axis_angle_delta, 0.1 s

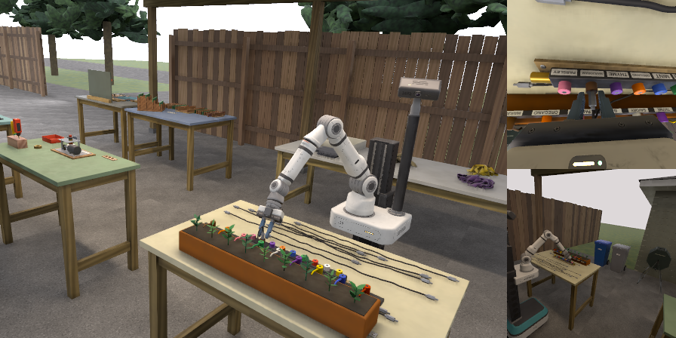R 674 -159 68, 62 15 -77, -24 97 0, 25. Base. Camera 1868 740 816, -74 -61 -29, -65 76 6

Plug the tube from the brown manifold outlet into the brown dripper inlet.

position: -0.5 0.0 1.2; gripper: 1.2
base: 0.0 0.0 0.0
